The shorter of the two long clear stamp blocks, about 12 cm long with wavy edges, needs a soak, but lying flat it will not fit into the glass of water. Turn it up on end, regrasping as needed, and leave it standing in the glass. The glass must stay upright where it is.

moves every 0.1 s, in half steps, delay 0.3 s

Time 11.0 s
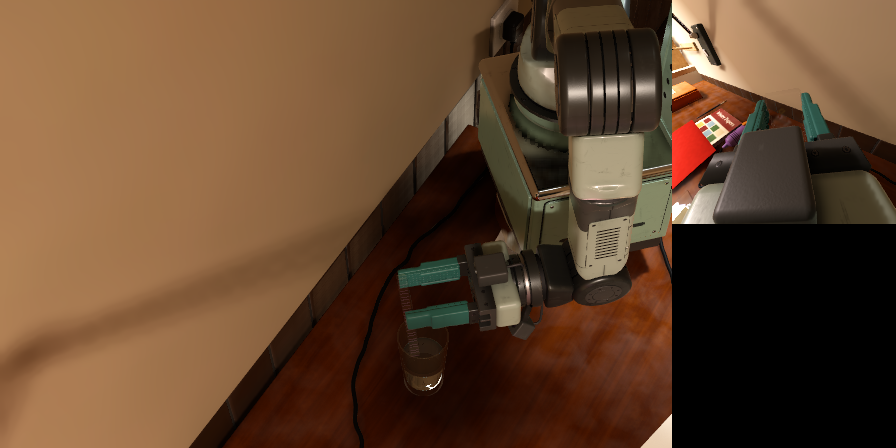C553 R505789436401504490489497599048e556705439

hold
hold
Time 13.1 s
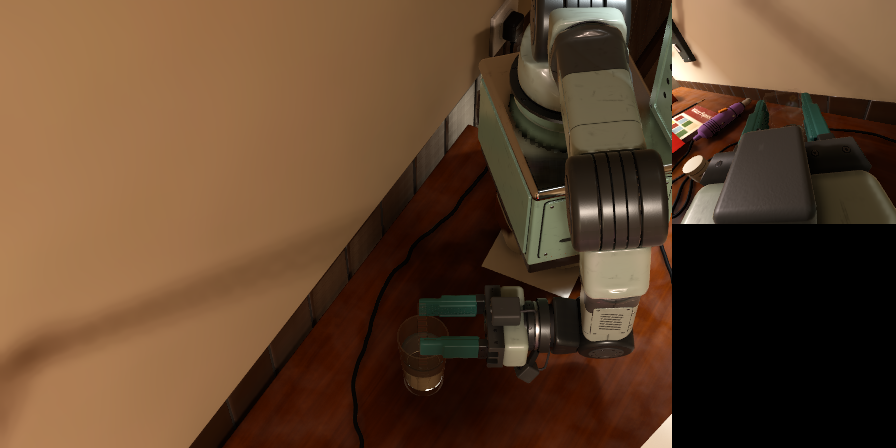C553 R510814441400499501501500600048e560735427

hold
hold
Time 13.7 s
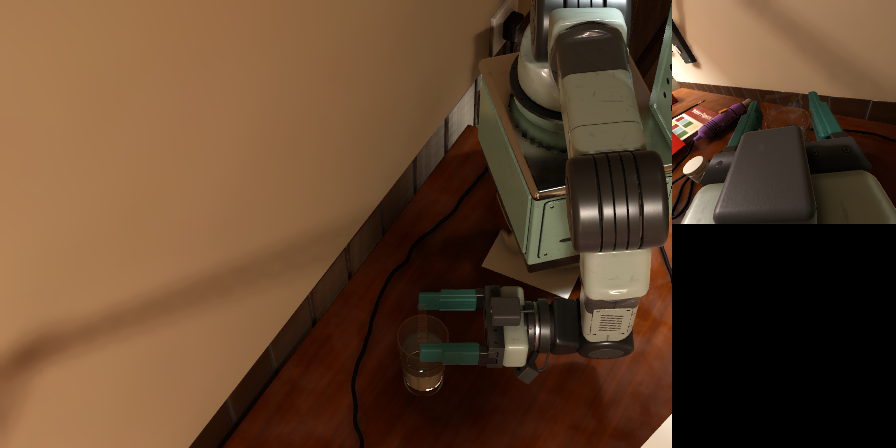C553 R510814441400498501501500600067e560735427

R547444499
R554438499e555434523
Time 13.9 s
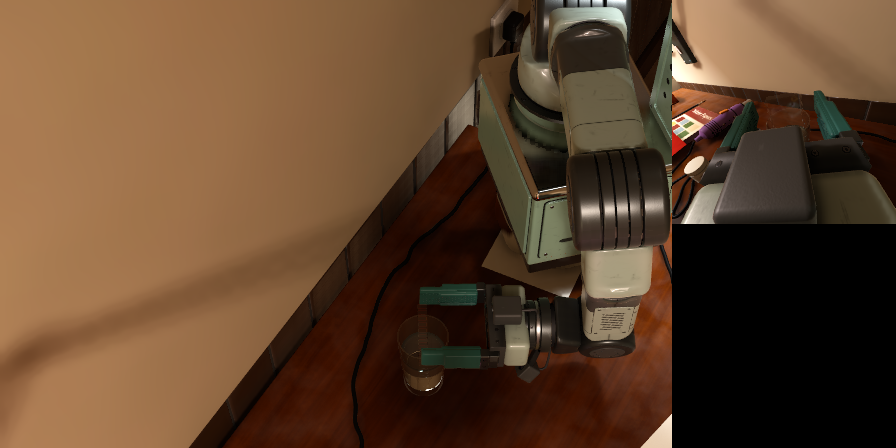C553 R510813441400498501501500600081e560734427

R553440501e561436526
R548448500500500500500
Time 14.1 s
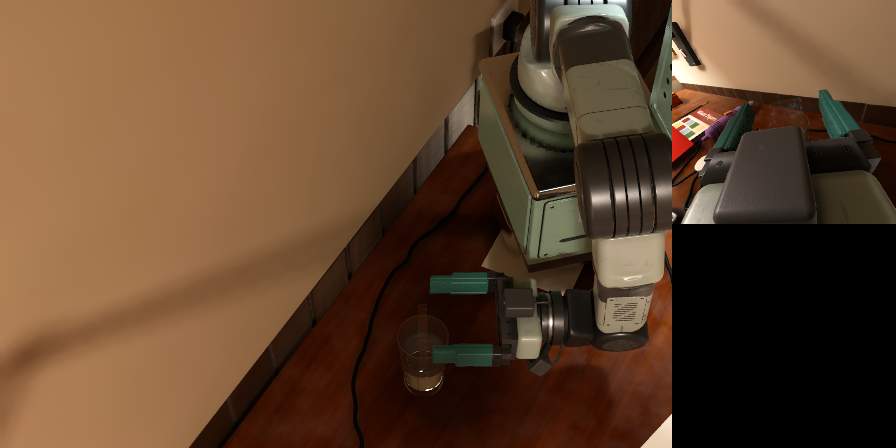C553 R515807441400498501501500600094e562730428

R536462500
R521478499
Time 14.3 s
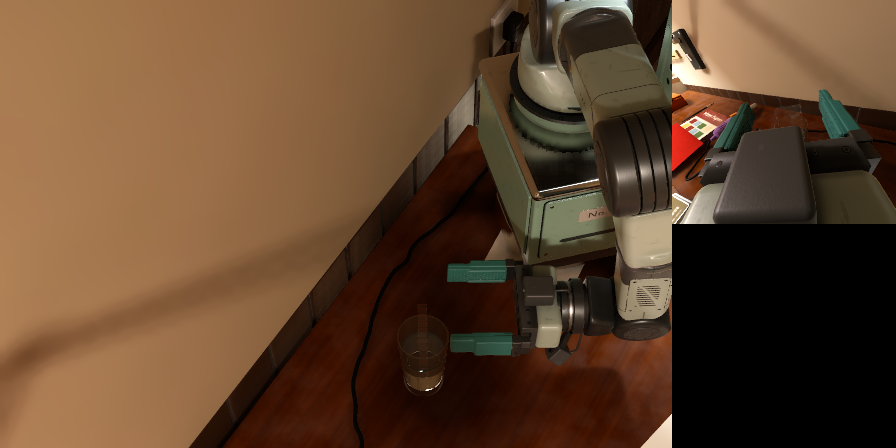C553 R519803440400498501501500600094e567723431

R507492501
hold
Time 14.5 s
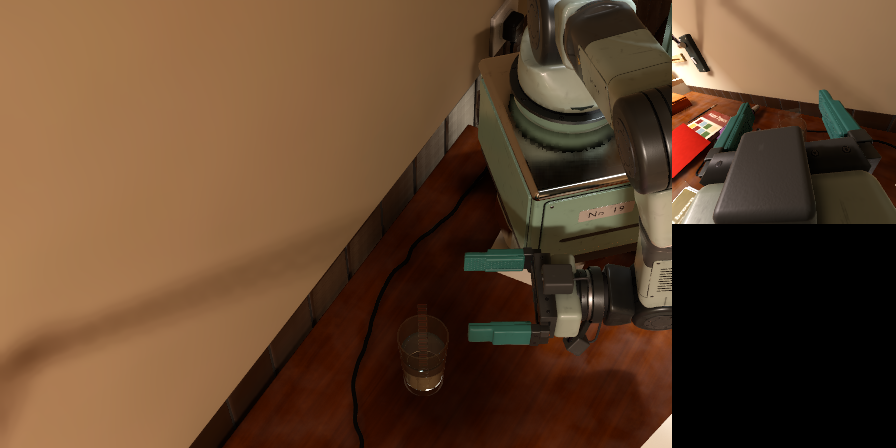C553 R525796440400498501501500600094e572717433

R500500500
hold
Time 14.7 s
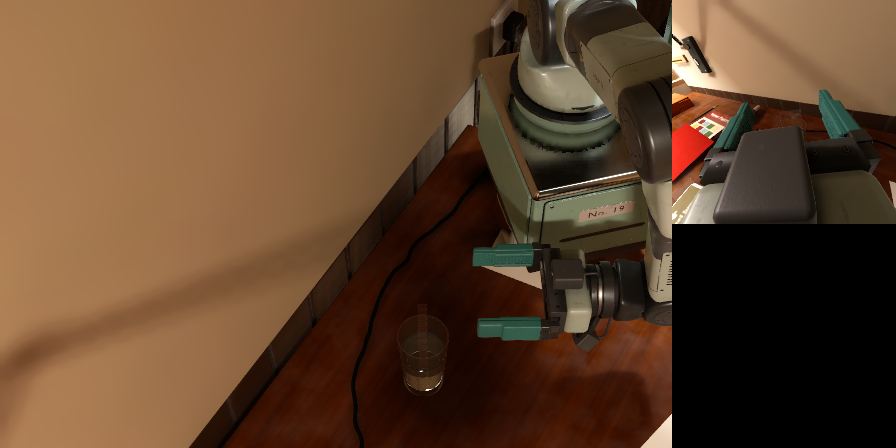C553 R527794440400498501501500600094e574714435

hold
hold
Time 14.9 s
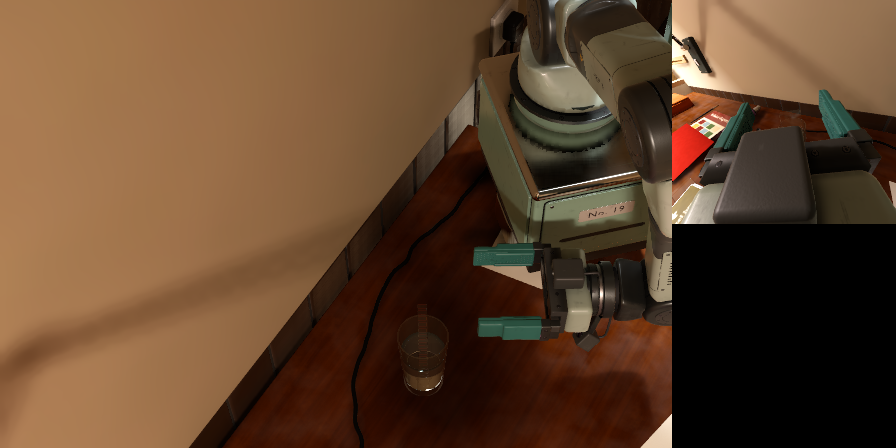C553 R527794440400498501501500600094e574714435

hold
hold
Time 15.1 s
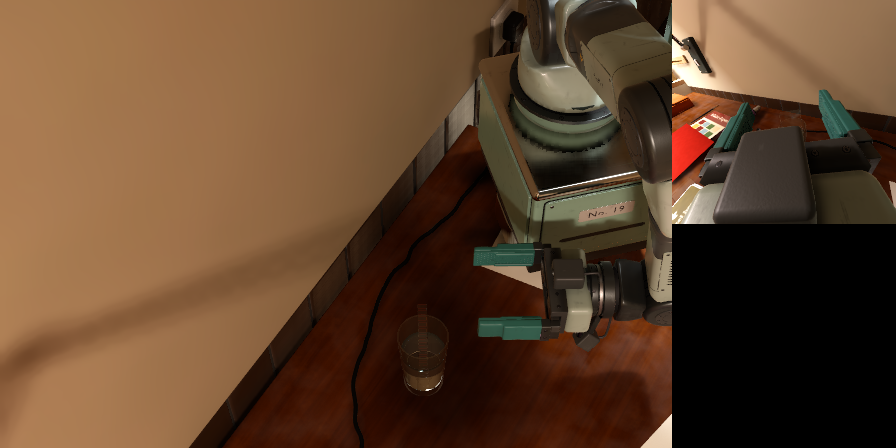C553 R527794440400498501501500600094e574714435

hold
hold
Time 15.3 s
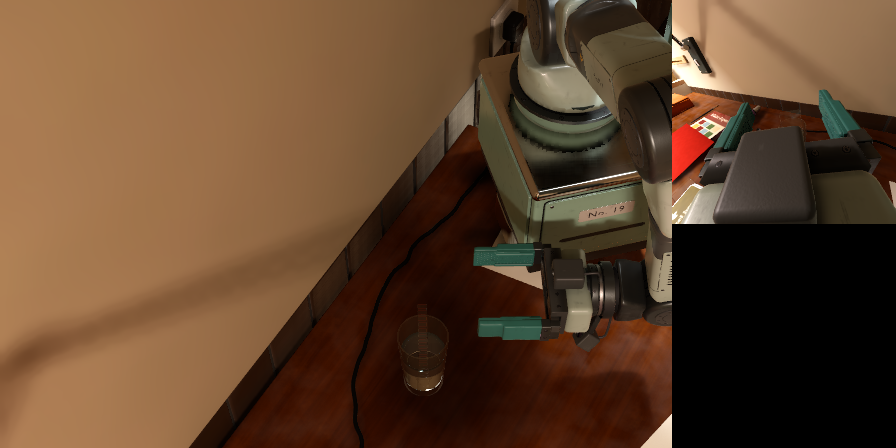C553 R527794440400498501501500600094e574714435

hold
hold
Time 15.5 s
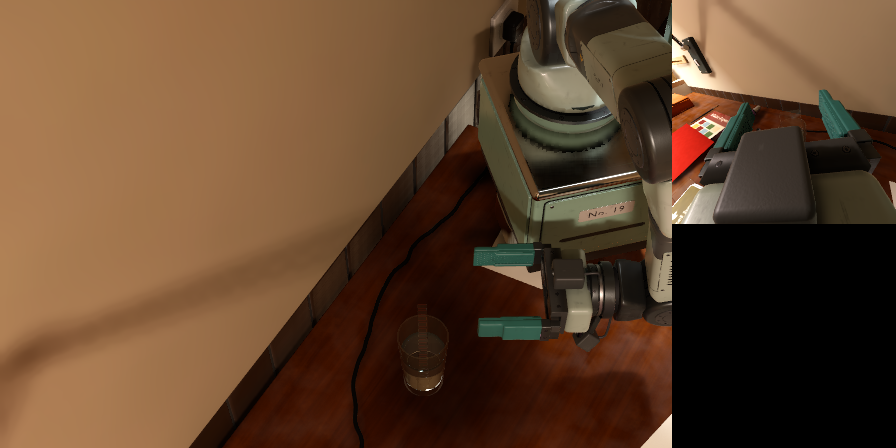C553 R527794440400498501501500600094e574714435

done
